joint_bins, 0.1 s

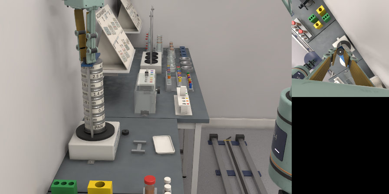R joints -2 32 89 0 59 -43, 837 29 399, 0 0 -100, 71 -71 0, 30. Torso joints 150. Camera 594 1161 703, 3 -93 -37, -100 -4 0

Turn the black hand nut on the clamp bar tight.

128 128 128 128 128 160 31 128
